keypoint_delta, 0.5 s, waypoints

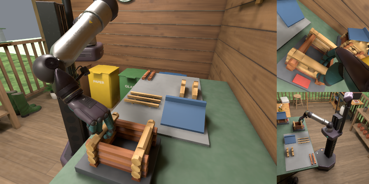R -114 323 353, 5 100 2, 94 -4 -33, 28, tips 14 25 124, 23 68 126, 6 68 125, -10 43 56, -22 42 51. Base. Camera 438, 1 45 89, 100 -2 0

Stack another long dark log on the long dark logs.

R501485503495499501504499498t500500500i500502500m500500500r500498506l501497507 B500500500
